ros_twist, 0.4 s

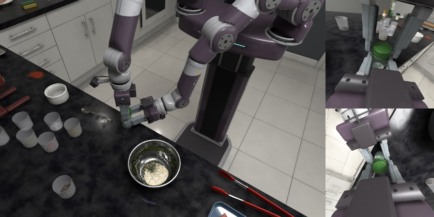R 519 -187 85, 0 0 -100, 74 67 0, 49. L 518 -187 41, 74 -63 -25, -65 -76 0, 42. Camera 892 207 670, -58 -36 -73, -55 83 3

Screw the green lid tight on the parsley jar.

right_twist: {linear: {x: 0.000, y: 0.001, z: -0.001}, angular: {x: -0.02, y: 0.00, z: 0.02}}
right_gripper: {position: 0.009}
left_twist: {linear: {x: 0.000, y: 0.000, z: 0.000}, angular: {x: 0.00, y: 0.00, z: 0.00}}
left_gripper: {position: 0.032}
